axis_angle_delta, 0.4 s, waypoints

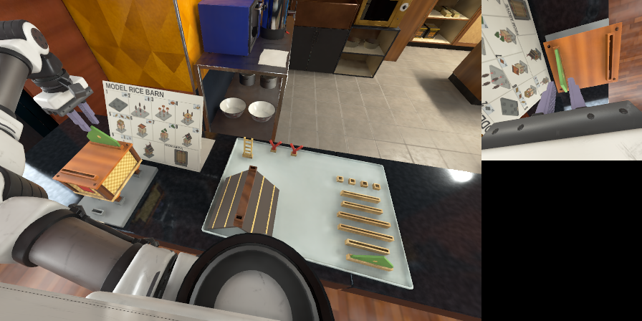R 610 520 274, 0 0 -100, -100 9 0, 24. Base. Head 8 52. Camera 244 10 650, 61 9 -79, 14 -99 0

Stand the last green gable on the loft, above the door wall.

position: 0.5 -4.2 3.2; rotation: 0.41 0.79 -0.45 0.1
base: 0.0 0.0 0.0
